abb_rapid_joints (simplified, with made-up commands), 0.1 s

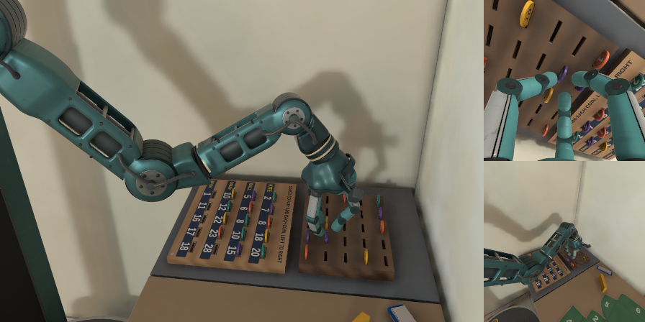R joints -29 32 84 -12 -78 -164, 555 232 66, 0 0 -100, -98 -18 0, 24, tips 0 -20 153, 17 10 152, -18 10 152. Torso joints 523. Base. Camera 679 -511 628, -32 81 -49, 94 35 -4
MoveAbsJ [-28.5,32.0,84.4,-11.7,-78.1,-163.8], v10, fine, tool0;
g_MoveTo 23.5;
Set_thumb [0.0,-19.8,152.6];
Set_index [17.4,10.1,152.4];
Set_middle [-17.5,10.1,152.4];
Set_torso [523.0];
Set_base [0.0,0.0,0.0];

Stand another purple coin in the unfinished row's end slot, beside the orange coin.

MoveAbsJ [-28.6,31.7,84.0,-11.8,-77.3,-163.6], v20, fine, tool0;
g_MoveTo 23.6;
Set_thumb [0.0,-19.9,153.0];
Set_index [17.6,10.0,152.3];
Set_middle [-17.9,10.1,152.5];
